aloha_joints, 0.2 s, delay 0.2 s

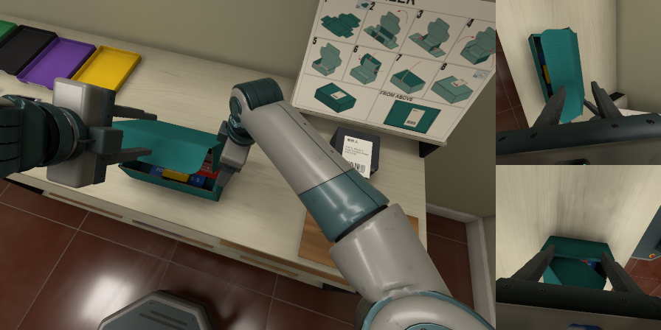R joints 110 31 -111 82 120 -72 -47, 689 -149 89, 0 26 -97, -100 -1 0, 101. L joints 111 14 -80 104 78 -100 -1, 626 -17 258, 57 1 -82, 82 2 57, 56. Torso joints 538. Base. Camera 446 -273 629, 42 12 -90, 29 -96 0
[1.929, 0.247, -1.402, 1.814, 1.355, -1.738, -0.023, 0.44, 1.925, 0.545, -1.944, 1.430, 2.086, -1.254, -0.817, 0.79, 0.538, 0.000, 0.000, 0.000]

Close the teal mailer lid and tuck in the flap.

[1.879, 0.257, -1.431, 1.849, 1.304, -1.710, -0.006, 0.44, 1.915, 0.540, -1.956, 1.439, 2.069, -1.242, -0.811, 0.79, 0.538, 0.000, 0.000, 0.000]
